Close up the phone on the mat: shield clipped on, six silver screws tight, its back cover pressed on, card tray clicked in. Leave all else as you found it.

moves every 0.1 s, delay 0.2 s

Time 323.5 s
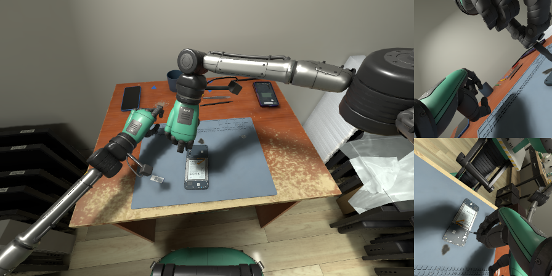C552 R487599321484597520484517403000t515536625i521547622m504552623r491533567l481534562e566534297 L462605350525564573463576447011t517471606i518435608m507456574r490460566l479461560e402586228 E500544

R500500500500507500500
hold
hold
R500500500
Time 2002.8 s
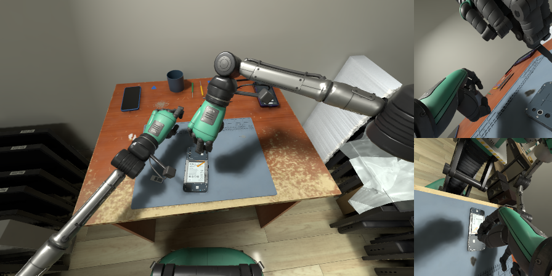C552 R503599319495599510454507411000t513538624i521548622m504554623r491533567l481534562e582544292 L479605348527564572461576448011t517471607i518435608m506457574r490460566l479460560e413592229 E500544

hold
hold
hold
hold
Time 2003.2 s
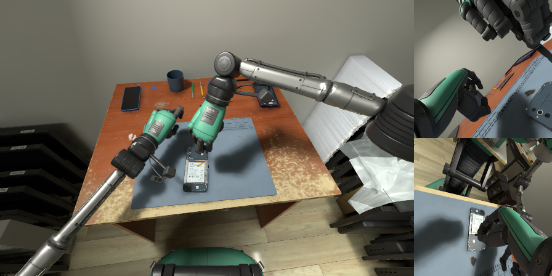C552 R503599319495599510454507411000t513538624i521548622m504554623r491533567l481534562e582544292 L479605348527564572461576448011t517471607i518435608m506457574r490460566l479460560e413592229 E500544

hold
hold
hold
hold
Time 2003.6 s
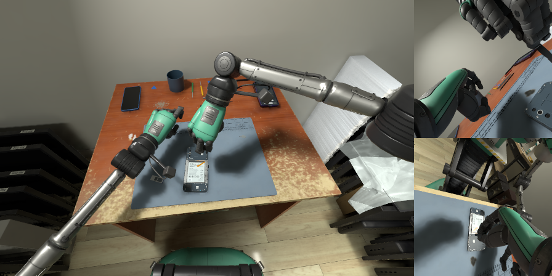C552 R503599319495599510454507411000t513538624i521548622m504554623r491533567l481534562e582544292 L479605348527564572461576448011t517471607i518435608m506457574r490460566l479460560e413592229 E500544

hold
hold
hold
hold
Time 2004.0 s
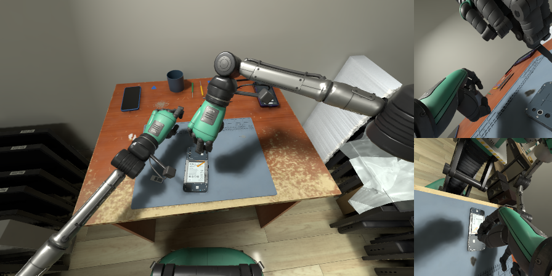C552 R503599319495599510454507411000t513538624i521548622m504554623r491533567l481534562e582544292 L479605348527564572461576448011t517471607i518435608m506457574r490460566l479460560e413592229 E500544

hold
hold
hold
hold
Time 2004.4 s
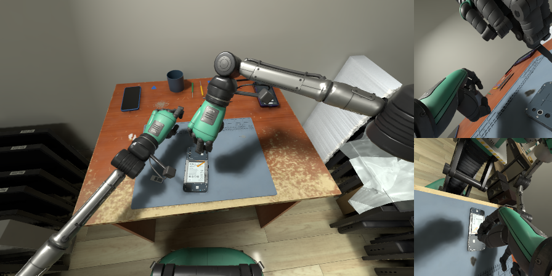C552 R503599319495599510454507411000t513538624i521548622m504554623r491533567l481534562e582544292 L479605348527564572461576448011t517471607i518435608m506457574r490460566l479460560e413592229 E500544

hold
hold
hold
hold
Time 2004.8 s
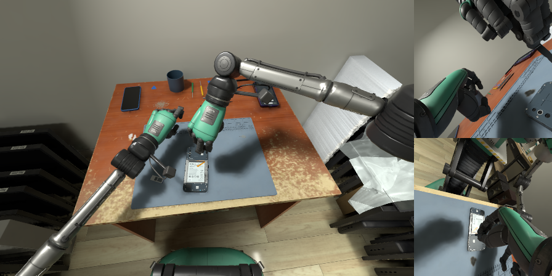C552 R503599319495599510454507411000t513538624i521548622m504554623r491533567l481534562e582544292 L479605348527564572461576448011t517471607i518435608m506457574r490460566l479460560e413592229 E500544

hold
hold
hold
hold
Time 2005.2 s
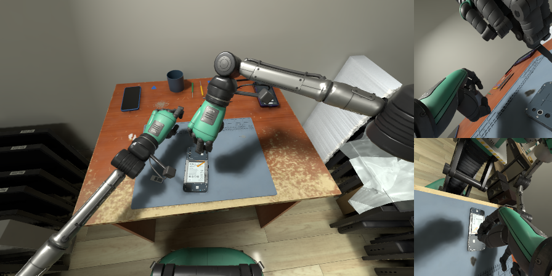C552 R503599319495599510454507411000t513538624i521548622m504554623r491533567l481534562e582544292 L479605348527564572461576448011t517471607i518435608m506457574r490460566l479460560e413592229 E500544

hold
hold
hold
hold
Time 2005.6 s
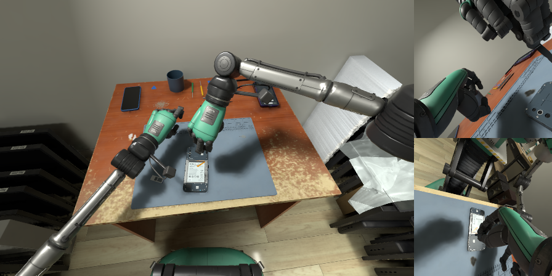C552 R503599319495599510454507411000t513538624i521548622m504554623r491533567l481534562e582544292 L479605348527564572461576448011t517471607i518435608m506457574r490460566l479460560e413592229 E500544

hold
hold
hold
hold
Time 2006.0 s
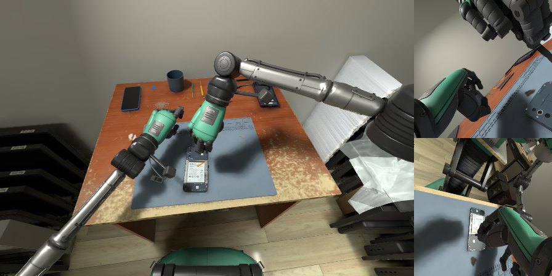C552 R503599319495599510454507411000t513538624i521548622m504554623r491533567l481534562e582544292 L479605348527564572461576448011t517471607i518435608m506457574r490460566l479460560e413592229 E500544

hold
hold
hold
hold
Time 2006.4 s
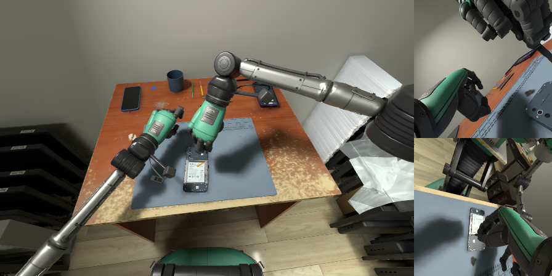C552 R503599319495599510454507411000t513538624i521548622m504554623r491533567l481534562e582544292 L479605348527564572461576448011t517471607i518435608m506457574r490460566l479460560e413592229 E500544

hold
hold
hold
hold
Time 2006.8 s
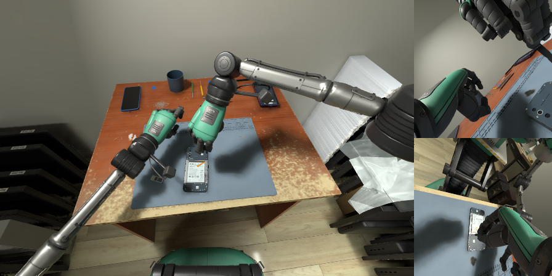C552 R503599319495599510454507411000t513538624i521548622m504554623r491533567l481534562e582544292 L479605348527564572461576448011t517471607i518435608m506457574r490460566l479460560e413592229 E500544

hold
hold
hold
hold
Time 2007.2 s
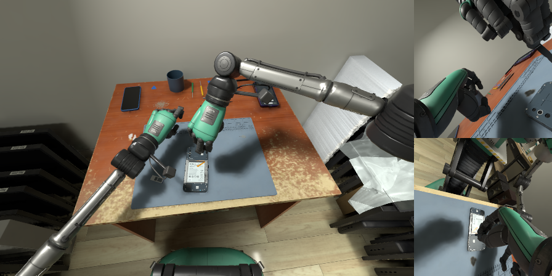C552 R503599319495599510454507411000t513538624i521548622m504554623r491533567l481534562e582544292 L479605348527564572461576448011t517471607i518435608m506457574r490460566l479460560e413592229 E500544

hold
hold
hold
hold
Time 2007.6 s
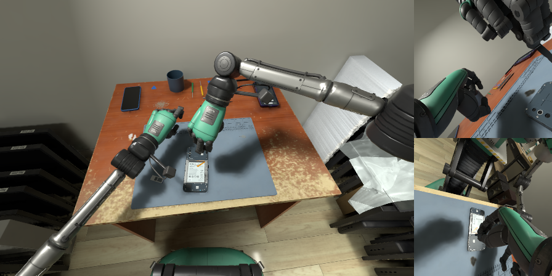C552 R503599319495599510454507411000t513538624i521548622m504554623r491533567l481534562e582544292 L479605348527564572461576448011t517471607i518435608m506457574r490460566l479460560e413592229 E500544

hold
hold
hold
hold
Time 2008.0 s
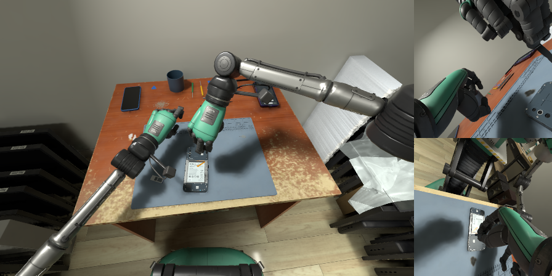C552 R503599319495599510454507411000t513538624i521548622m504554623r491533567l481534562e582544292 L479605348527564572461576448011t517471607i518435608m506457574r490460566l479460560e413592229 E500544

R500500499500501500500
R500500499500502500500
R500500499500503500500
hold
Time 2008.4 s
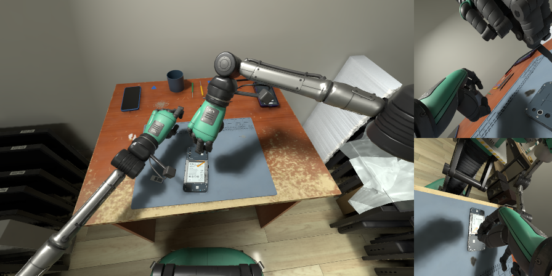C552 R503599318495599510453507412000t513538624i521548622m504554623r491533567l481534562e582544292 L479605348527564572461576448011t517471607i518435608m506457574r490460566l479460560e413592229 E500544

hold
R500499500500501500500
hold
hold
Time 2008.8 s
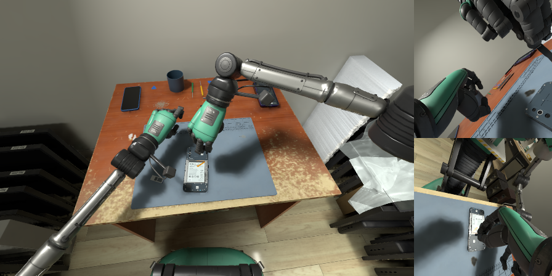C552 R503599318495599510452507413000t513538624i521548622m504554623r491533567l481534562e582544292 L479605348527564572461576448011t517471607i518435608m506457574r490460566l479460560e413592229 E500544

hold
hold
hold
hold
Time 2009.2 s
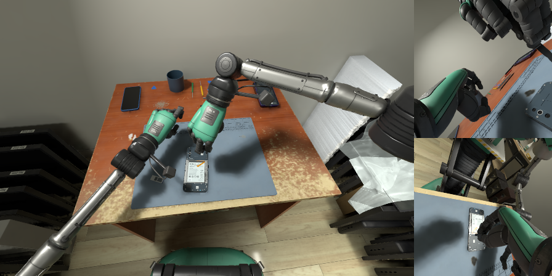C552 R503599318495599510451507413000t513538624i521548622m504554623r491533567l481534562e583544292 L479605348527564572461576448011t517471607i518435608m506457574r490460566l479460560e413592229 E500544

hold
hold
hold
hold
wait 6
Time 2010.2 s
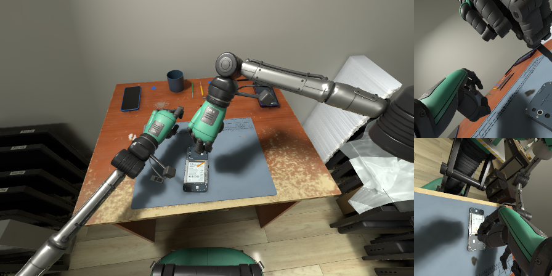C552 R503599318495599510451507413000t513538624i521548622m504554623r491533567l481534562e583544292 L479605348527564572461576448011t517471607i518435608m506457574r490460566l479460560e413592229 E500544

hold
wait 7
R500500500500501500500
R500500500500502500500
R500500500500502500500
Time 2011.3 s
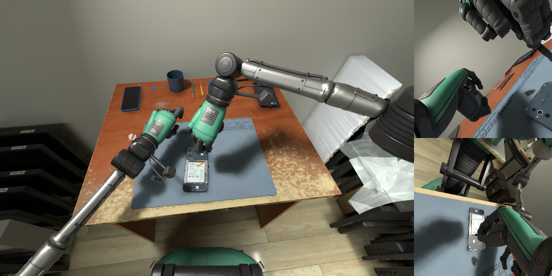C552 R503599318496599510450507413000t513538624i521548622m504554623r491533567l481534562e583544292 L479605348527564572461576448011t517471607i518435608m506457574r490460566l479460560e413592229 E500544

R500500500500502500500e502497500
hold
hold
hold
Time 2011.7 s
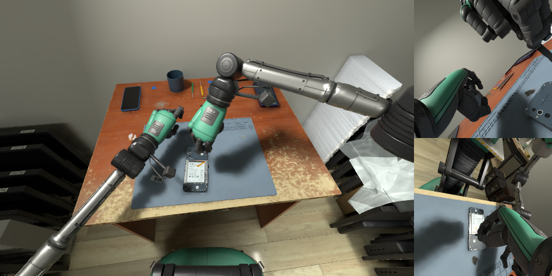C552 R503599318496599511448507415000t513538624i521548622m504554623r491533567l481534562e583543291 L479605348527564572461576448011t517471607i518435608m506457574r490460566l479460560e413592229 E500544

hold
hold
hold
hold
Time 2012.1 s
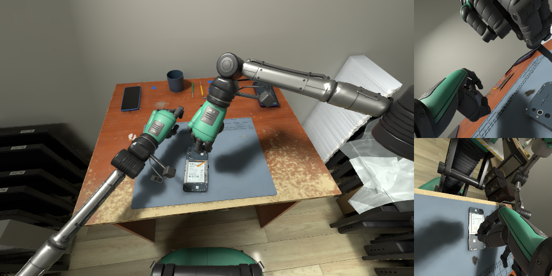C552 R503599318496599511448507415000t513538624i521548622m504554623r491533567l481534562e583543291 L479605348527564572461576448011t517471607i518435608m506457574r490460566l479460560e413592229 E500544

hold
hold
hold
hold
hold
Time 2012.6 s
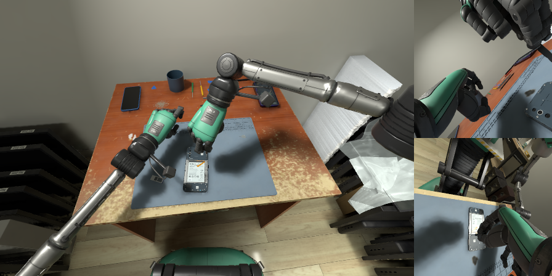C552 R503599318496599511448507415000t513538624i521548622m504554623r491533567l481534562e583543291 L479605348527564572461576448011t517471607i518435608m506457574r490460566l479460560e413592229 E500544

hold
hold
hold
hold
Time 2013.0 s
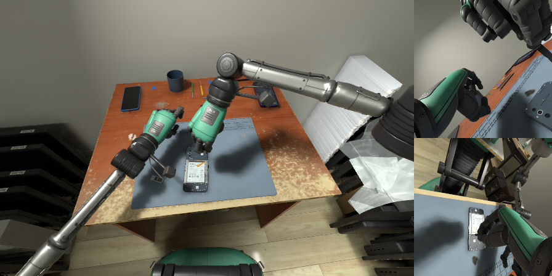C552 R503599318496599511448507415000t513538624i521548622m504554623r491533567l481534562e583543291 L479605348527564572461576448011t517471607i518435608m506457574r490460566l479460560e413592229 E500544

hold
hold
hold
hold
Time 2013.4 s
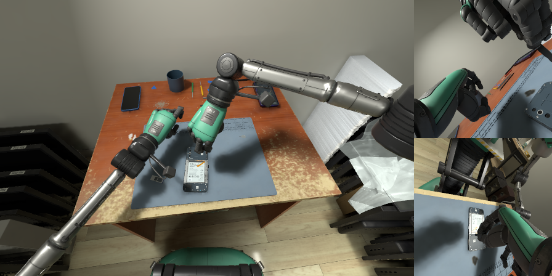C552 R503599318496599511448507415000t513538624i521548622m504554623r491533567l481534562e583543291 L479605348527564572461576448011t517471607i518435608m506457574r490460566l479460560e413592229 E500544

hold
hold
hold
hold
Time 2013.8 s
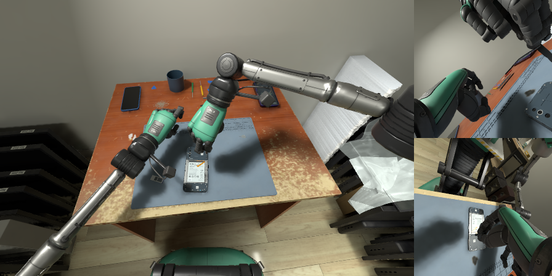C552 R503599318496599511448507415000t513538624i521548622m504554623r491533567l481534562e583543291 L479605348527564572461576448011t517471607i518435608m506457574r490460566l479460560e413592229 E500544

hold
hold
hold
hold
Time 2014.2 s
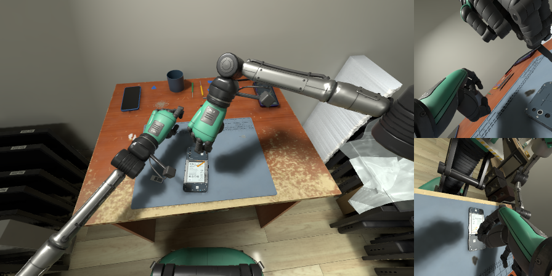C552 R503599318496599511448507415000t513538624i521548622m504554623r491533567l481534562e583543291 L479605348527564572461576448011t517471607i518435608m506457574r490460566l479460560e413592229 E500544

hold
hold
hold
hold
hold
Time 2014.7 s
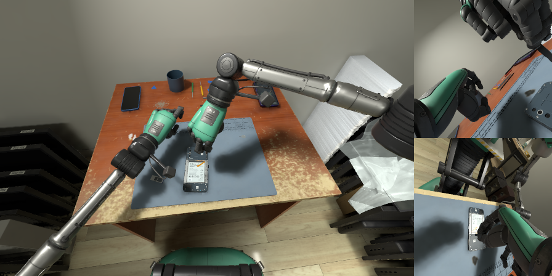C552 R503599318496599511448507415000t513538624i521548622m504554623r491533567l481534562e583543291 L479605348527564572461576448011t517471607i518435608m506457574r490460566l479460560e413592229 E500544

hold
hold
hold
hold
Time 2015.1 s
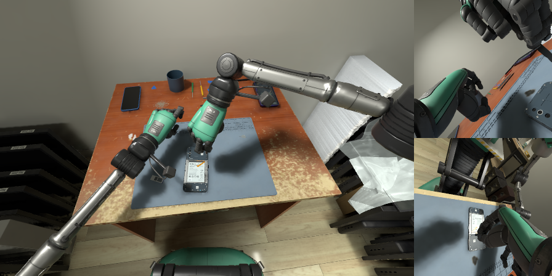C552 R503599318496599511448507415000t513538624i521548622m504554623r491533567l481534562e583543291 L479605348527564572461576448011t517471607i518435608m506457574r490460566l479460560e413592229 E500544

hold
hold
hold
hold
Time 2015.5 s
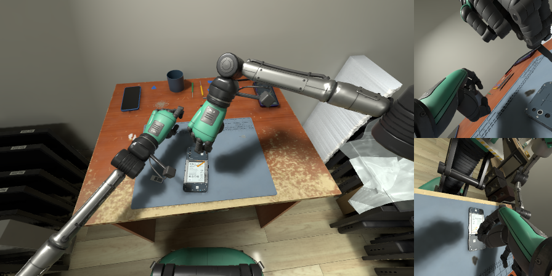C552 R503599318496599511448507415000t513538624i521548622m504554623r491533567l481534562e583543291 L479605348527564572461576448011t517471607i518435608m506457574r490460566l479460560e413592229 E500544

hold
hold
hold
R500500500500503500500
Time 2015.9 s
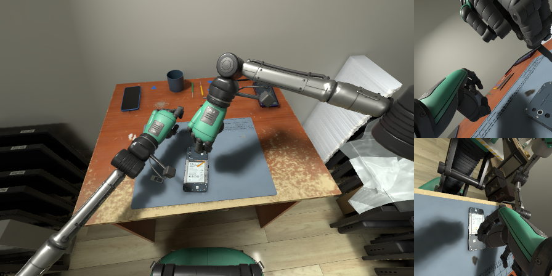C552 R503599318496599511448507415000t513538624i521548622m504554623r491533567l481534562e583543291 L479605348527564572461576448011t517471607i518435608m506457574r490460566l479460560e413592229 E500544

R499500499500505500500
R499500499500508500500
R499500499500510500500
R500500500500512500500
